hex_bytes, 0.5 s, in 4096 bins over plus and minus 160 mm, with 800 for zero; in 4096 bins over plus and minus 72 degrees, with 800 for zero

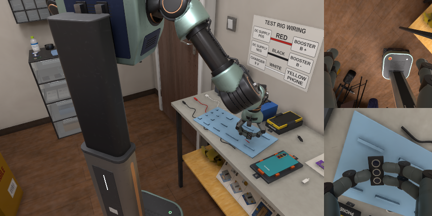R 363 725 861, 0 100 0, -91 0 43, 17, tips 0 -20 130, 12 15 131, -12 15 131. L -235 524 1421, 0 100 0, 89 0 -45, 126, tips 0 75 145, 12 -74 147, -12 -74 147. Base. Camera 775, -3 54 84, 100 6 0

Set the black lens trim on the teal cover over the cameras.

99C2AF8497FC7FFB2EFC18008008008008008008008008008008047FF800800800000800800800800800800800800800800800800
